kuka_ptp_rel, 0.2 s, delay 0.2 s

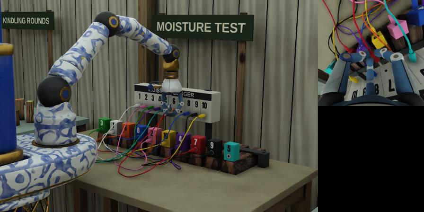R joints -6 43 -18 76 14 62 -42, 616 -53 981, 2 0 -100, 88 47 2, 9, tips 0 -11 145, 14 9 146, -10 2 143. Torso joints 564. Base. Camera -895 -1265 1364, 75 64 -18, 65 -76 1

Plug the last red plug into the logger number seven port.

PTP_REL {A1 0.32, A2 1.34, A3 0.17, A4 -2.87, A5 0.03, A6 1.47, A7 0.40}
GRIP(0.0)
